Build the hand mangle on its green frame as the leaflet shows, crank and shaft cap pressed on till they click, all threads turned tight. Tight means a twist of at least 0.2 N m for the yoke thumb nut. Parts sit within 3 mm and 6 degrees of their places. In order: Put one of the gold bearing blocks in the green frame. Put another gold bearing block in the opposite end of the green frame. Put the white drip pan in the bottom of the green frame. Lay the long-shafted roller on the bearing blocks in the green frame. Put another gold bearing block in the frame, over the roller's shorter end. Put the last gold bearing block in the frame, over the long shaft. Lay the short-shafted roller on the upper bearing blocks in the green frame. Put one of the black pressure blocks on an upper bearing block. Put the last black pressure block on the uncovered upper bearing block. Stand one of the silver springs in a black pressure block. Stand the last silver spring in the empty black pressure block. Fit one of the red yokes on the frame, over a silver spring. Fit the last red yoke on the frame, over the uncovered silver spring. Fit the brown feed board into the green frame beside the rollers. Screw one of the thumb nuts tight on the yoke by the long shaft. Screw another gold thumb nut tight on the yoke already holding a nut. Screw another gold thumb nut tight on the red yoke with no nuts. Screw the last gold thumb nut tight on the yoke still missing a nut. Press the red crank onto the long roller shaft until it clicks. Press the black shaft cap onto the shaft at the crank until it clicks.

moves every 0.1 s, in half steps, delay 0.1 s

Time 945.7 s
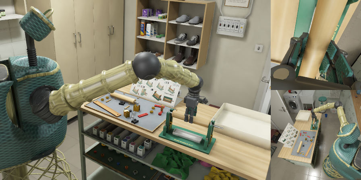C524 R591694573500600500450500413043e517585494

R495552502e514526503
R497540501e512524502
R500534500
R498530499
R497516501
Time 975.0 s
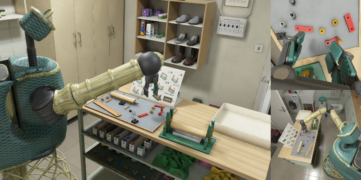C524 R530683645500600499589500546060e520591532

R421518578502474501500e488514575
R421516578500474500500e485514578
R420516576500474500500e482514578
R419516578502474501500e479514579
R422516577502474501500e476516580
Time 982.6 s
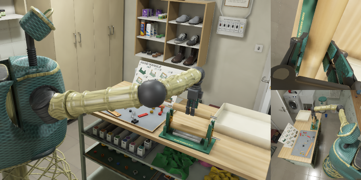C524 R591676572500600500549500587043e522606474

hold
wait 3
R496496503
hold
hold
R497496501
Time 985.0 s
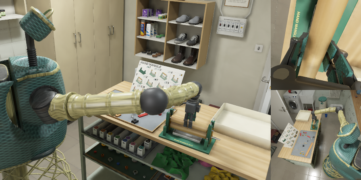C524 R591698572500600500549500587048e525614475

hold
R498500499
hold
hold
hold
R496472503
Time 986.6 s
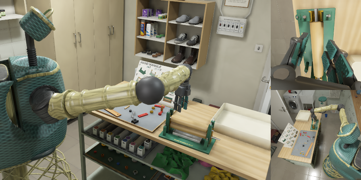C524 R572675581501600501580499560043e520600474

R441500528500536500500e496484507
R441500528500536500500e496486507
R443498527500536500500e494482511
R446498526500536500500e495480513
R444500525500536500500e495482513
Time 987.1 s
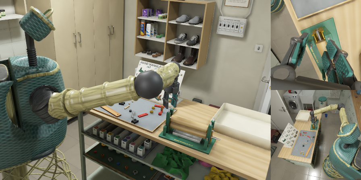C524 R557674588501600500595499531043e518595476

R442504529502536501500
R440510530502536501500
R441522526499534502500
R444534525499536502500
R446540526500536500500e504494527
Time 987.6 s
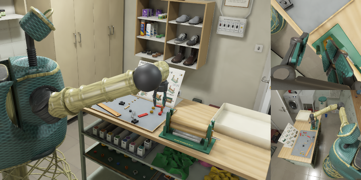C524 R542678595500600500600500498043e517590482

R446540526500536500500e506496528
R444540525502536501500e504494531
R446540526502536501500e503492533
R444540525500536500500e502492539
R444540525500536500500e501492541
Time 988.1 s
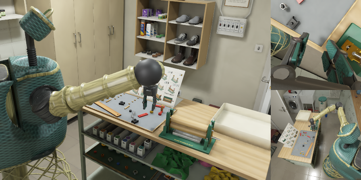C524 R527689602500600500593500464043e518588492

R444540525500538500500e502492544
R446540526500538500500
R446540526500536500500
R449540525502534501500
R464540517503520499500e503504538
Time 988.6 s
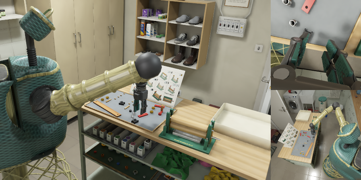C524 R512701609500600499575500434043e518585505

R478540509500508500500e507514526
R489526503
hold
hold
hold
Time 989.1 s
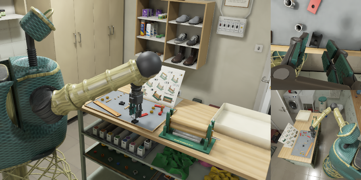C524 R508707611500600499571500429043e519587509

hold
hold
R500500500
R502502501
hold
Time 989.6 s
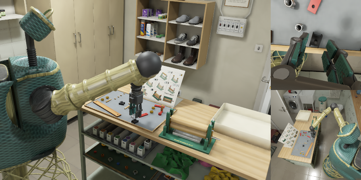C524 R508707611500600500571500429043e519587509

R500500500
hold
hold
R498522499
R498544499500498500500
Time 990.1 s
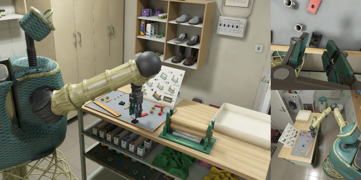C524 R508709611500600500571500429043e520587510

R498552499e512524515
R497542501e511522513
R498524499
hold
hold
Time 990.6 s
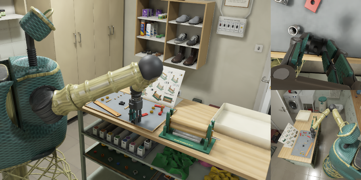C524 R508718611500600499572500430043e522592513

R497500501501500498476
hold
R500500500500500500500
hold
hold
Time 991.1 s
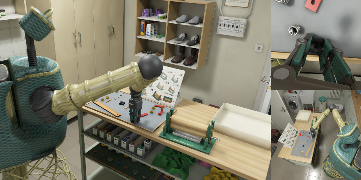C524 R508718611500600500571500430028e522591513

hold
hold
R502474501
R508446497e491480470
R526426489501498503500e491480448
R547422479502496505500e491486435
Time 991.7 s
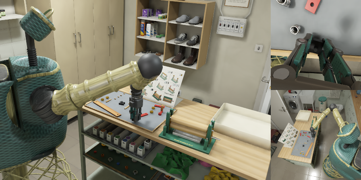C524 R509711610500600500572500430028e520588507

R566426473502492505500e495496427
R575434469501490507500e497508427
R577436468503490508500e496512433
R577438468503490508500e496512442
R576438470503488508500e498512452
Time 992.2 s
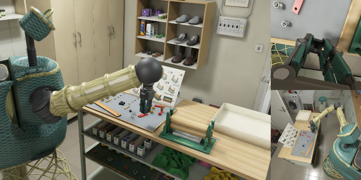C524 R528692602493600503577507436028e519590488

R576438470503488508500e498512461
R577440468501490507500e497510467
R578440466502490505500e498510474
R580446467503488506500e499510479
R580460467503488508500e505514491
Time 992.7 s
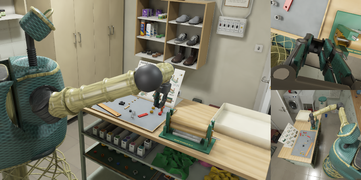C524 R549675593486599504582514445028e518593479

R573488472501490507500e509520500
R559512477500492504500e512524504
R533526488499496502500
R511528497
R497522501
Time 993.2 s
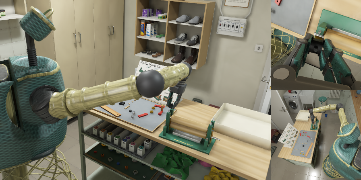C524 R565675587480598504585520451028e521598480

R496514503
R497508501
hold
hold
hold
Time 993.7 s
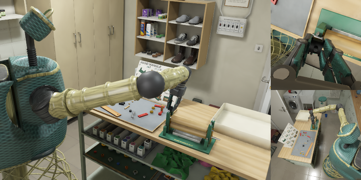C524 R564678587481598504585519451028e521598480

hold
hold
hold
R497498501
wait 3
R499506502
R497510501501500498500
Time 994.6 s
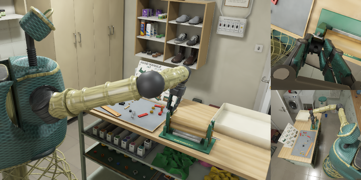C524 R564678587481598504585519451028e521598480

R497510501
R499506502
R499504502
R500502504
R502502505
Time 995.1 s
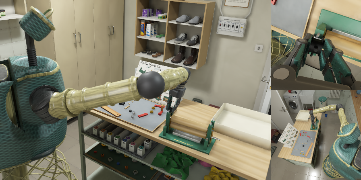C524 R564680587481598504585518451028e521599480

R501502507
R497502505
R495500506
R493500505
R493500505
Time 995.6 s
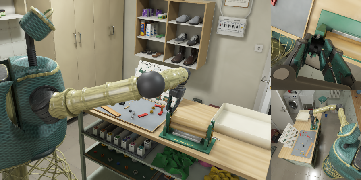C524 R564681588482598504585518451028e521598481

R491502504501500498500
R491504504499500493500
R491504504497498487500
R491504504498498483500e494490495
R492506503497500480500e494488495
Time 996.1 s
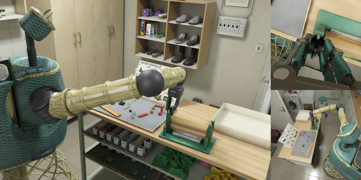C524 R563681588490599503586510450028e520596480

R493508501498500483500
R495506502498500490500
R497500501
hold
hold
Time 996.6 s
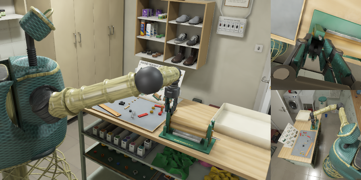C524 R562683588501600501587500450028e519594480

hold
hold
hold
R498498504
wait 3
R497514501
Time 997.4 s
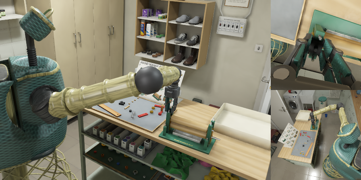C524 R562683588501600501587500450028e519594480

R497528501
R496532503
R496526503500500500500
R497516501
hold
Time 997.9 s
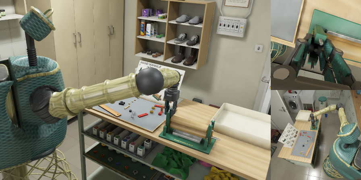C524 R562689588501600501587499450028e520595481

hold
hold
R496500503500500500512
hold
hold
hold
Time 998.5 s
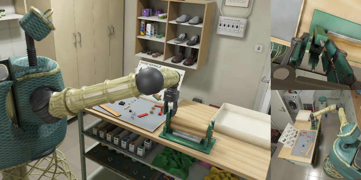C524 R562689589501600501587499450040e520595481

hold
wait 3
R501500498
hold
hold
hold
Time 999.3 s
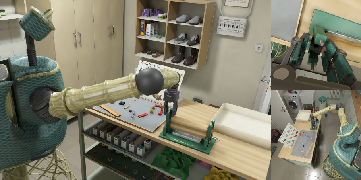C524 R562689588501600501587499450041e520595481

R499472502e497496494
R496446503500500500503e492486494
R487430511500506500500e487472503
R475430527500512500500e486466513
R453454552500520500500e491464536
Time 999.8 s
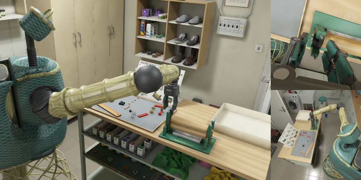C524 R560676591501600501585500447044e517590481

R435486570500528500500e496468556
R426512579500534500500e498472569
R426524577500534500500e501478572
R428528573500534500500e500482574
R428530573500534500500e498482578
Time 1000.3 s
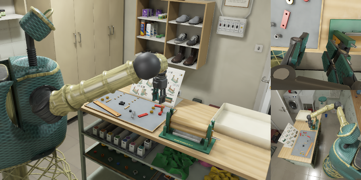C524 R541678611501600500565499424043e517583499

R428530578502534501500e493482582
R427528579502534501500e492484586
R426528577502534501500e489486587
R427528575502532501500e486488587
R427528575502532501500e481488589
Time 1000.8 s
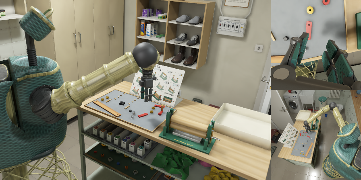C524 R522687631501600500538499408044e514578523

R429528576502534501500e477490592
R429528576500534500500e475492593
R429528576500534500500e473496592
R427528575502534501500e468496592
R427528575503536499500e464498592
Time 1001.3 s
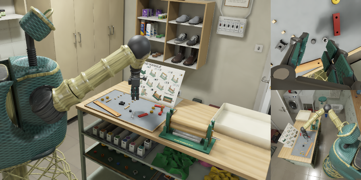C524 R502695652500600499507499400044e507576549

R427528575503534499500e460500590
R430528574502534501500e456504590
R434526572502534501500e456506585
R437528564502530501500e458508577
R455532547502518501500e472514558
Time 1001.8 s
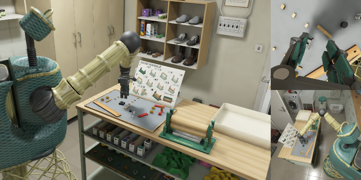C524 R484702672500600500475500403044e495577572

R475534526e487518538
R491522509e496512516
Re501504503
R501498498501500498500
hold
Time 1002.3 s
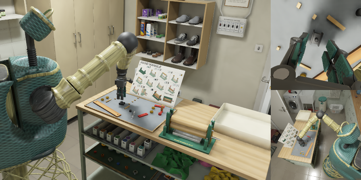C524 R481707675500600500472500404044e493580578

hold
R500500500
R500500500
R500500500
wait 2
R500524500
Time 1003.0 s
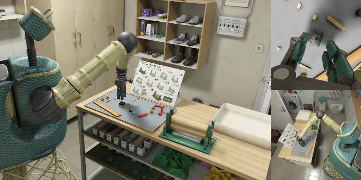C524 R481707675500600500472500404043e493580578

R500546500e509528514
R500552500
R500542500
R498524499
hold
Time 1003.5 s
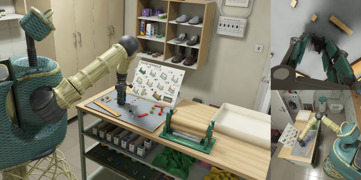C524 R481718675500600500472500404044e494585582

hold
R500500500500498500476
hold
hold
hold
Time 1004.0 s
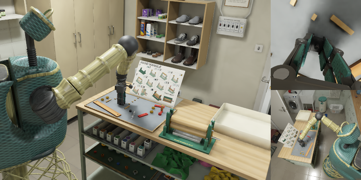C524 R481718675500600500473500404028e494585582

hold
hold
R505470496
R512444490e506472467
R534432470502496501500e521468441
R556440448501490503500e536474422
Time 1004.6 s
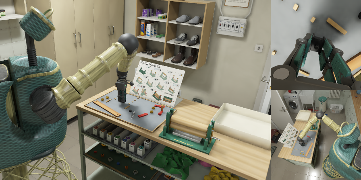C524 R484709672501600501474501403028e496580575

R575450438501484503500e545482409
R580460433501478503500e549494406
R581464431502476501500e546498402
R579464430502476501500e542500402
R579466430502476501500e539504403
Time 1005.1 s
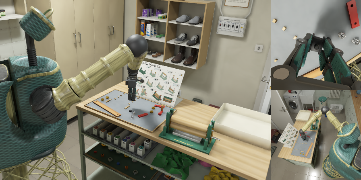C524 R505697654498600503493503400028e508578549

R581466431502476501500e534506403
R581466431504478502500e531510406
R581464431502478501500e525512407
R581464431502478501500e522514410
R577464434502476501500e519518415
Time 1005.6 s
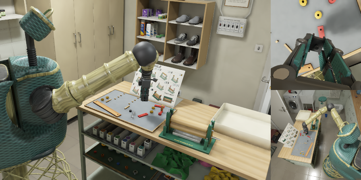C524 R527688635496600506515506401028e516581523

R577464434502476501500e517520419
R578466432502476501500
R580466433504478502500
R580464433504478502500e508522432
R579464430502476501500e508524437
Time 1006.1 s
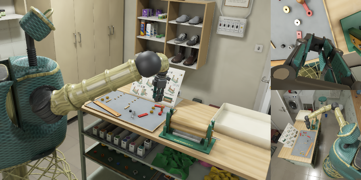C524 R549678617493599508536510407028e519587501

R580468429501476503500e507524443
R581474431501478503500e505524451
R582480430502478501500e506526458
R582486430502476501500e506526463
R582490428501478503500e507528470
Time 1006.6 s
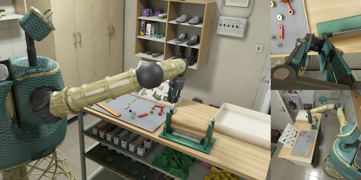C524 R571671597489599508556513418028e521594488

R584496429501478503500e508528480
R583500431501478503500e508528484
R582498430501478503500e508528488
R582498430502478501500e510526494
R582498428500476500500e511526501
